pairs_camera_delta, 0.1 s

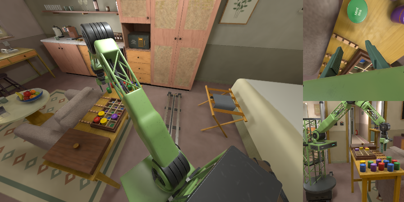R -474 -117 1061, 0 72 69, 86 -36 37, 64. Base. Camera 754, 0 -72 -70

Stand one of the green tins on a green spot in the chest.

position x=-7 y=-31 z=+39 rotation rx=+0.4 ry=-0.1 rz=+0.1 | base forward=+0 left=+0 turn_left=+0.0
